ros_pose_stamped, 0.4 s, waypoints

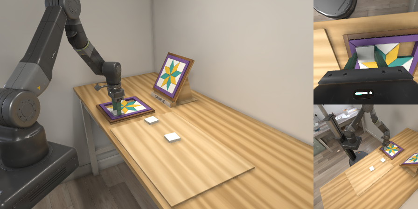R 593 -19 42, 0 0 -100, 60 80 0, 53. Base. Camera -387 -709 584, 83 39 -40, 41 -91 -4
pose: {position: {x: 0.5926, y: -0.0189, z: 0.0418}, orientation: {x: 0.315, y: 0.949, z: 0.001, w: 0.001}}
gripper: {position: 0.0534}
base: {forward: 0.0000, left: 0.0000, turn_left: 0.000}

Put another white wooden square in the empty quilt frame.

pose: {position: {x: 0.5922, y: -0.0195, z: 0.0362}, orientation: {x: 0.315, y: 0.949, z: 0.001, w: 0.001}}
gripper: {position: 0.0684}
base: {forward: -0.0001, left: 0.0000, turn_left: 0.000}
